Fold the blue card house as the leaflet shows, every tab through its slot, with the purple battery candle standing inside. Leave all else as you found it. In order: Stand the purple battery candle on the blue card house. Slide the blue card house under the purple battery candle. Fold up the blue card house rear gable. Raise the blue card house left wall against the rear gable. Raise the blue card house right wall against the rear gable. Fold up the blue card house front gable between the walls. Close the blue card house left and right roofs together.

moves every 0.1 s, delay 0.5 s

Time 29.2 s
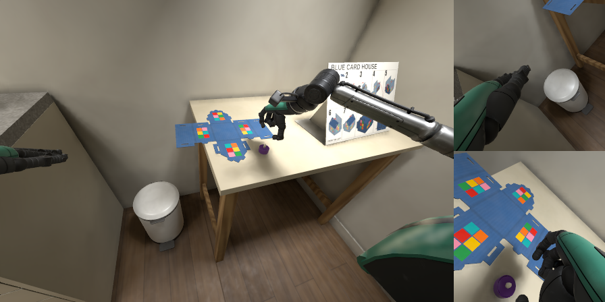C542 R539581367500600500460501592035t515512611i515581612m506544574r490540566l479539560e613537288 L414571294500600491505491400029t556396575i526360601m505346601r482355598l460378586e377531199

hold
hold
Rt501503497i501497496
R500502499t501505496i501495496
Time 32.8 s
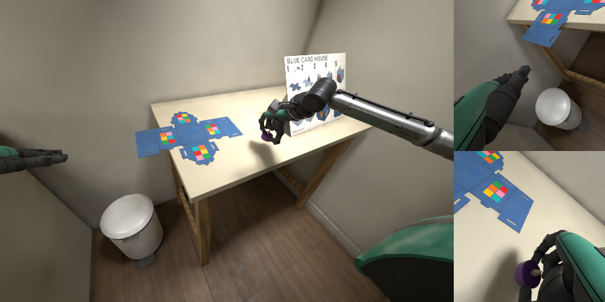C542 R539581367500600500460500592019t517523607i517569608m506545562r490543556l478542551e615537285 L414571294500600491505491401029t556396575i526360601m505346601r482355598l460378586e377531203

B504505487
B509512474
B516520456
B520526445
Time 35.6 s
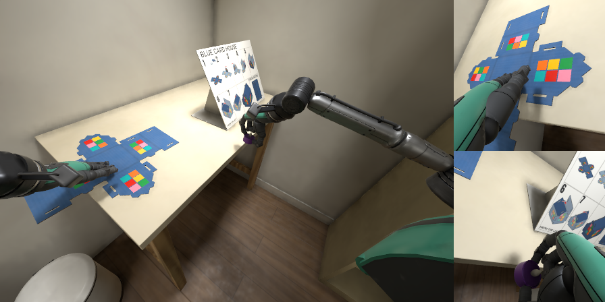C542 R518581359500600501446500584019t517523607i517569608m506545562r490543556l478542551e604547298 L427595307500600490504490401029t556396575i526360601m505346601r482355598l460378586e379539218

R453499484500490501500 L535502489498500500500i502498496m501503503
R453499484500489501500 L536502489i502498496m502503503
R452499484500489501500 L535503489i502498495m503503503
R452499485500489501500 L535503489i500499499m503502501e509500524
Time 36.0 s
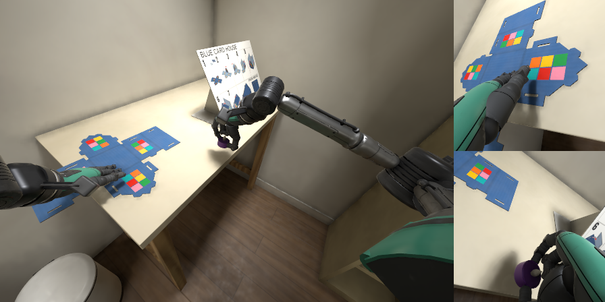C542 R497580352499600501433499574019t517523607i517569608m506545562r490543556l478542551e590554307 L430597307500600493505493400030t556396575i526358599m504344599r482355598l460378586e379540220

R452499485500490501500 L535503489i500499498m504503502e510501525
R454502485501490501500 L535503489i499500500m504502501
R461512487501491501500 L535503489m504503501
R471522490500494500500 L533503489i500501500m504501499
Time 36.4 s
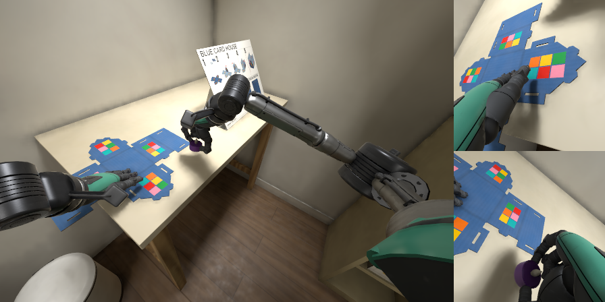C542 R477579345499600500422499562019t517523607i517569608m506545562r490543556l478542551e574558314 L444597304500600494506494400030t556396575i527358599m502345601r482355598l460378586e381542227

R485517495500497500500 L521503493i500498498m504501499
R496506498 L508502496m504501499
Li501498497m503502501
Li501499498r500499499
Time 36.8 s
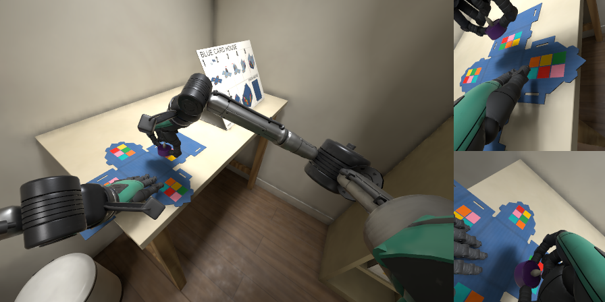C542 R456580338499600501413498550019t517523607i517569608m506545562r490543556l478542551e558560316 L459598300500600494506494400030t556396575i527358599m503345600r482355598l460378586e386543238

L500501499m501503503
Li501499498m500503504r500499499
R501500501 Li502499497m499503505r500501500
Li502499497r500500499
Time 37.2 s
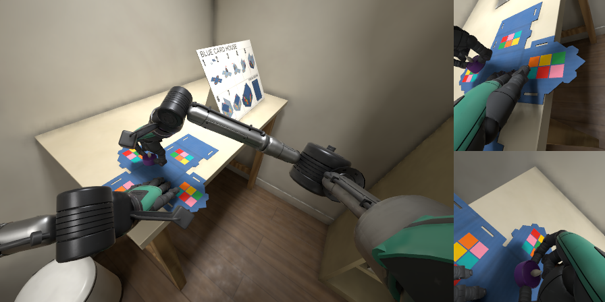C542 R451586336499600501411499546019t517523607i517569608m506545562r490543556l478542551e555562316 L466598298500600493505493400031t556396575i526356597m506344597r482355597l460378586e388544242

Rt499507498i502491497 Li502499497m499504506r500501500
Li502498496r500500501
Li502497494m499504506
Li502497493
R500507501500499500500 Li501495492m499505506r500500499
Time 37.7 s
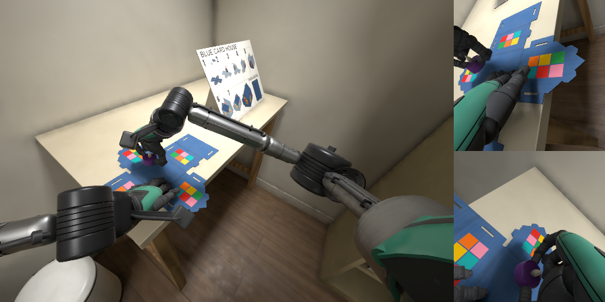C542 R451586336499600501411498546019t517523607i517569608m506545562r490543556l478542551e555562316 L466598298501600493505493400031t556396575i526357598m506344597r482355597l460378586e388544242

R499519501500496500500 Li499499498m499505506r500499498
R499524501500496500500e504506497 Li499502504m499506507
R500519500 Li499503505r500499499
R500510501t500504499i500496499 Li499503504m499506507
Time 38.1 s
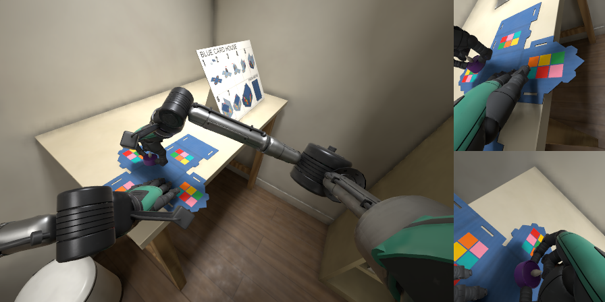C542 R451586336499600501411498546019t516523607i518569608m506545562r490543556l478542551e555562316 L466598298500600493505493400031t556396575i528356597m505344598r482354597l460378586e388544242

Rt500500501i500499500 Lm499506508r500498497
Rt500499500i500501500 Lm499507508r500497496
Rt500498500i500501500 Lm499508509
Rt500497500i500502500 Lm499506507r500498498
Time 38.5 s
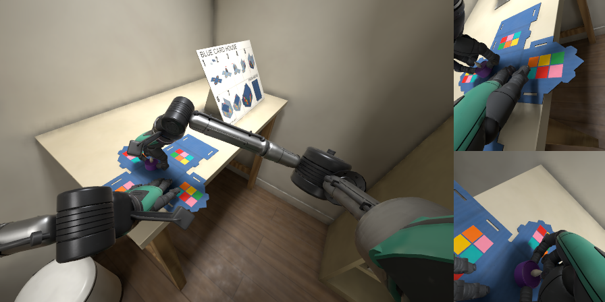C542 R451593337499600501409498542019t516523607i518569608m506545562r490543556l478542551e556564315 L466598298500600493505493400032t556396575i527354594m505345599r482356599l460378586e388544242

Rt500497500i500503500 Lm499507508r500498497
Rt499491502i499509501m500499504r500499504l500499503 Lm499508509
Rt499492504i498509504m500499506 Lr500501500
R500500500m500501507r500498507l501498506 Lr500502502
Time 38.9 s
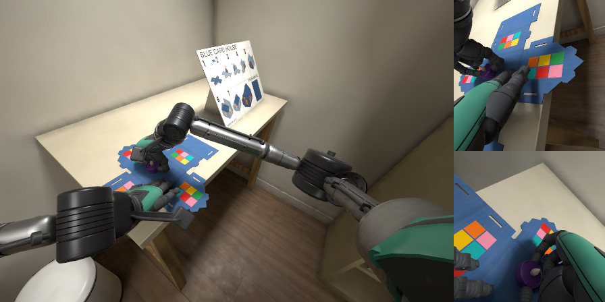C542 R450595337498600501409498542021t516522607i518571608m506545562r490543556l478542551e556564315 L466598298500600494505494400031t556396575i527356597m504345600r482355598l460378586e388544242

Rt499498502m500500506l500499503
Rt499498502i499501501m500500505r500500504 Lm499508508
Rm500499504r500500502l500500502
Rt500498502i499501501r500500502
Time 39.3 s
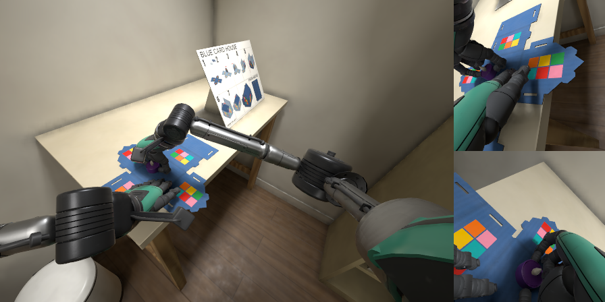C542 R451595337498600501409498542030t515516608i517577609m506544564r490542558l478541552e557564315 L466598298500600494505494400031t556396575i527356597m504345601r482353595l460378586e388544242

Rt501497501
Ri500501500m500500501r500500502l501500502
R501498500r500499501 Lm499508508
R500489500 Lm499509509
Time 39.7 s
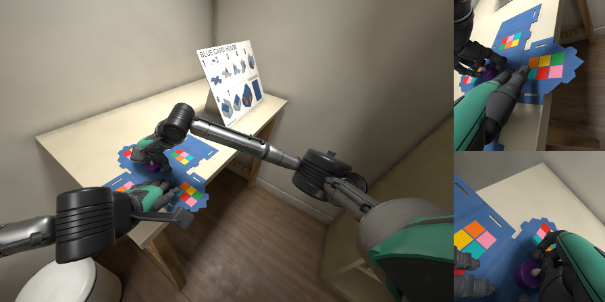C542 R450594337498600501409498542034t514514610i515581612m506544572r490541563l478540556e556564315 L466598298500600494505494400031t556396575i527356597m504346601r482355597l460378586e388544242

R496476502499501500500l500499501
R490463505499504499500t500501500i500499500 Lm500509509
R479466511499506498500
R465482517499507497500 Lm500509509
R457497521498508497500 Lm500509509
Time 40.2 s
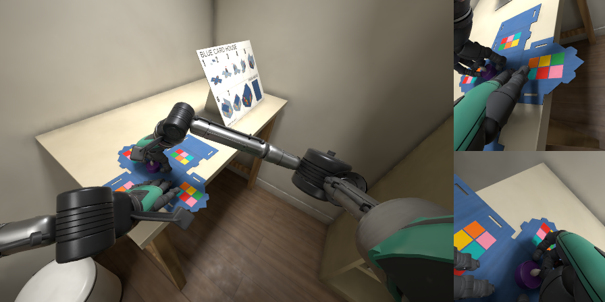C542 R451594337499600501409499542036t515512611i515582612m506544574r490540566l479540559e556564315 L466598298500600494505494400030t556396575i527356597m504346601r482355597l460378586e388544242

R455504523498508498500
R459513522499506498500 Lm499509510
R467527519501504499500 Lm499510510
R479532513501502500500 Lm499509510
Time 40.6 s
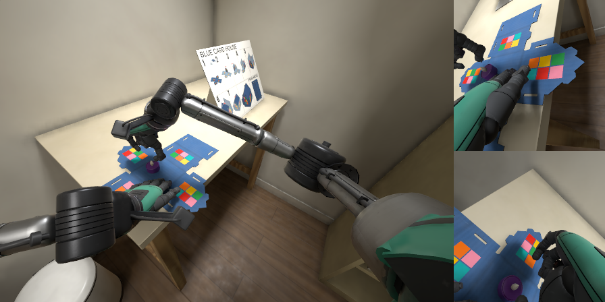C542 R444581340501600499412501548035t515512612i515581612m506544574r490540566l478539560e543557317 L466597298500600494505494400030t556396575i527356597m504346601r482355597l460378586e388544242

R491525507
R498517502
R500513500
R500509500
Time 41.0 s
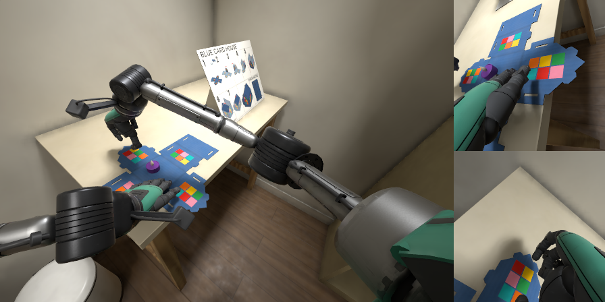C542 R427584349505600496417506556035t515512612i515581612m506544574r490540566l478539560e523552313 L466597298500600494505494400030t556396575i527356597m505346601r482355597l460378586e388544242

Lm500509509
R501505500i500501501
hold
Ri500502501
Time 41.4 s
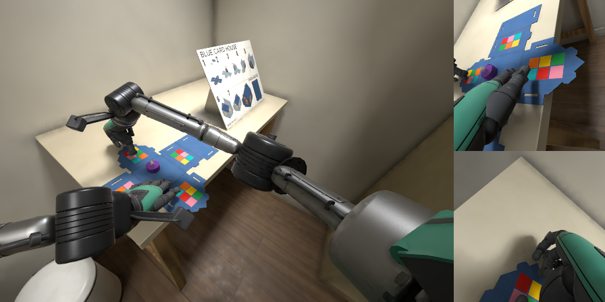C542 R423594351505600496418506557035t515512612i515581612m506544574r490540566l478539560e520555311 L466597298500600494505494400030t556396575i527356597m504346602r482355597l460378586e388544242

R502504499t500500499
R505502497e507500504
R507501495e510500504 Lm499510509
R508501495
R507499496t500500501
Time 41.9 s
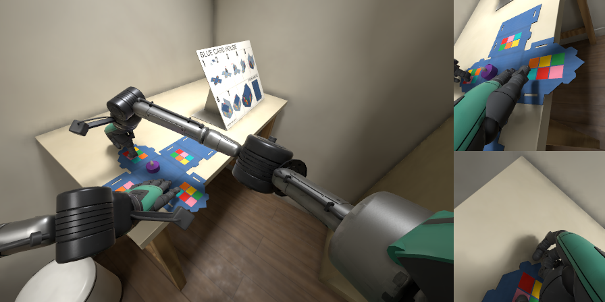C542 R422595352504600497418504557035t515512611i515580611m506544574r490540566l478539560e521555311 L466597298500600494505494400030t556396575i527356597m504346602r482355597l460378586e388544242

R504494498i500499501 Lm500510510
R502488500i501497500 Lm500509509
R502481499i501496500
R504476497i501495499
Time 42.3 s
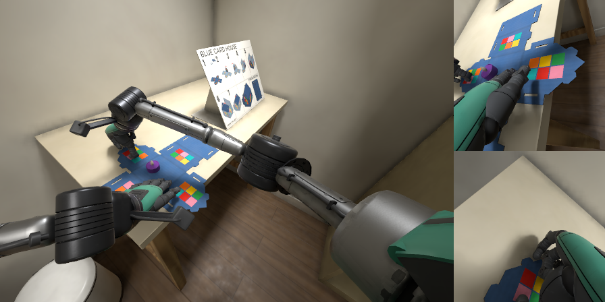C542 R425594350504600497418505557036t515513610i515583612m506544574r490540566l478539560e524556313 L466597298500600494505494400030t556396575i527356597m504347602r482355597l460378586e388544242

R507474495
R510474492i500494499
R513475491i500494499
R515477490i500493499 Lm498508509
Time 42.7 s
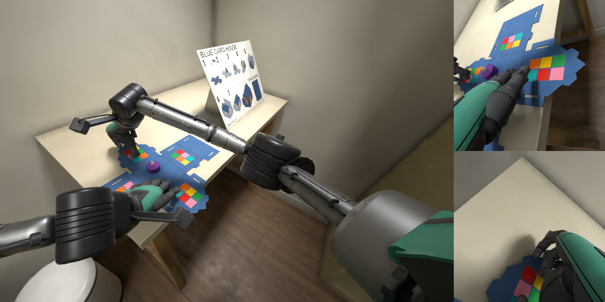C542 R426590349504600497418505557037t515513611i515585613m506544574r490540566l478539560e525554313 L466597298500600494505494400030t556396575i527356597m505347602r482355597l460378586e388544242

R517481489
R508486496499500498500i501493499 Lm498509510
R492492509497500496500 Lm498508509
R478502519495500494500i500499500 Lm498508508
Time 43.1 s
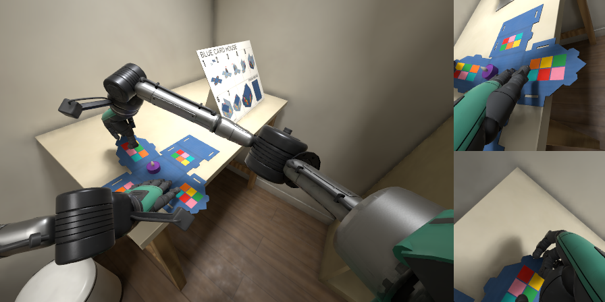C542 R430578346504600497418505557036t515513611i515584612m506544574r490540566l478539560e529551316 L466597298500600494505494400029t556396575i527356597m505348602r482355597l460378586e388544242

R475518523494500493500i500503501
R479529520495500493500i499504501e459482483 Lm499507507
R485532515495500493500e462481480
R490525511497500495500e466483479
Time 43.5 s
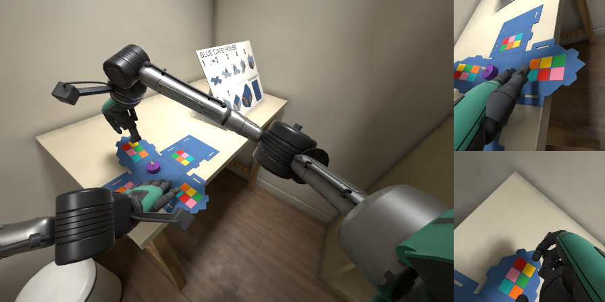C542 R432572346506600496418508557033t515513611i516577611m506544574r490540566l478539560e528548317 L466597298500600495505495400030t556396575i527356597m504347603r482355597l460378586e388544242

R495514506e481492488 Lm499507507
Re495498497 Lm499507506
R500501502500500500500
hold
